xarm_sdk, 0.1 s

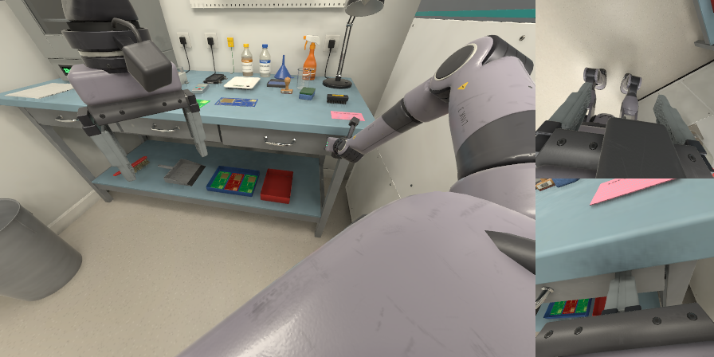R 520 -637 800, 73 -55 -40, -64 -76 -10, 0. L 401 -46 1032, 0 0 -100, 0 -100 0, 94. Camera 127 -46 1194, 61 -42 -67, -56 -83 0
right.set_servo_cartesian([520.3, -636.8, 800.3, -166.2, -65.5, -52.4])
right.set_gripper_position(0)
left.set_servo_cartesian([400.9, -46.3, 1032.1, 180.0, 0.0, 0.1])
left.set_gripper_position(850)

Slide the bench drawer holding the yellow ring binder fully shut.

right.set_servo_cartesian([521.1, -639.1, 800.2, -165.6, -65.8, -53.2])
left.set_servo_cartesian([401.0, -46.8, 1032.1, 180.0, 0.0, 0.1])
